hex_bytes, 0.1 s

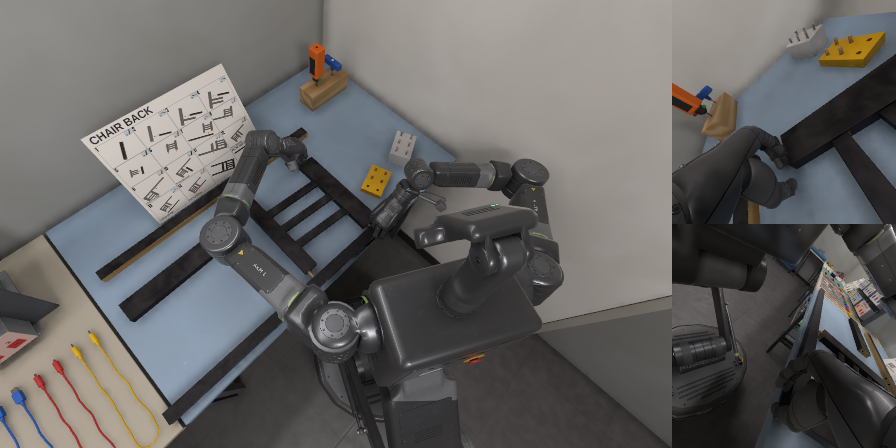R 216 913 410, 1 100 -1, -69 0 -72, 20, tips 15 30 125, 24 64 126, 8 65 125, -10 40 66, -21 39 59. L -75 911 648, 0 100 1, -68 0 -73, 19, tips 15 -29 124, 22 -64 125, 6 -64 125, -10 -40 66, -22 -39 60. Base. Camera 930, 6 90 43, 100 -7 0

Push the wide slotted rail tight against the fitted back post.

7E8806800800800800CB48008008008008008008008008008008008008008008008238087FA800800800CB4800800800800800800800800800800800800800800800800800800
